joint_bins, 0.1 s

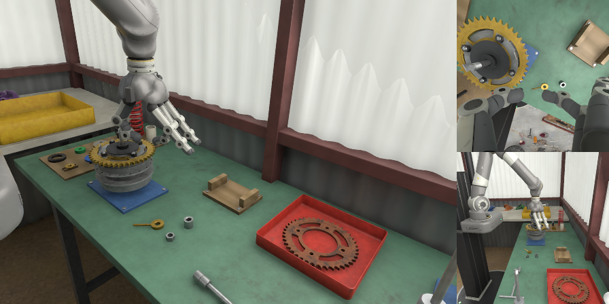R joints -55 14 -51 128 2 52 35, 453 61 928, 0 0 -100, 58 -82 0, 31, tips 0 -28 158, 30 120 161, 0 26 160, -30 123 159. Torso joints 705. Base. Camera 140 -581 1243, 61 66 -44, 75 -66 5

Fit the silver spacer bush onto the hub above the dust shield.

139 136 127 128 140 123 109 51 128 128 128 128 131 126 128 128 128 128 128 128 128 128 128 128
